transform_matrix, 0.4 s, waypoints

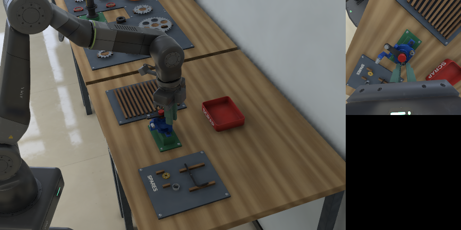R 531 174 81, 0 -1 -100, 40 92 -1, 14. Base. Camera 662 -853 941, -9 77 -63, 100 8 -5
matrix: -0.917 0.398 0.000 0.531 0.398 0.917 -0.006 0.174 -0.003 -0.005 -1.000 0.081; gripper: 0.014
base: 0.000 0.000 0.000

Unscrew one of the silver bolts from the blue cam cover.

matrix: -0.363 0.932 0.001 0.527 0.932 0.363 -0.001 0.170 -0.002 0.001 -1.000 0.081; gripper: 0.000
